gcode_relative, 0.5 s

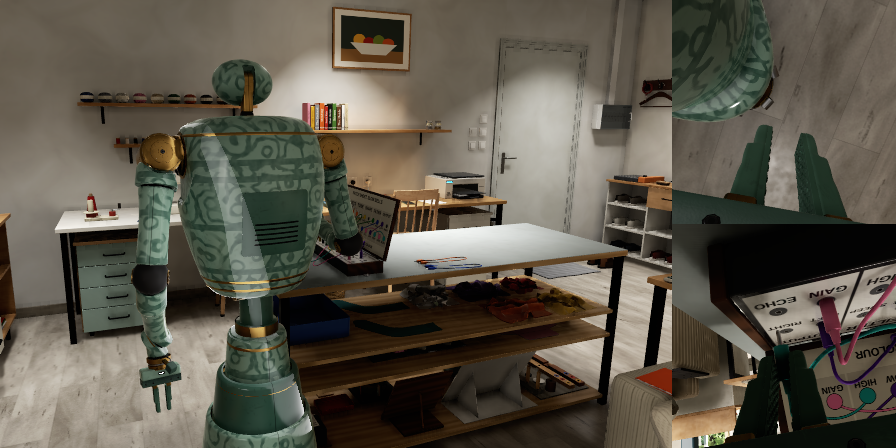R 325 -510 897, -9 -78 -62, 99 -11 -1, 10. L 105 260 554, -19 0 -98, -1 100 0, 20. Base. Camera -1394 504 1404, 86 -47 -20, -48 -88 1

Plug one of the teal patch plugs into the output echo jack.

T1 G91 G1 X2.3 Y-1.6 Z-9.8 A0.0 B0.0 C0.0 S0.0
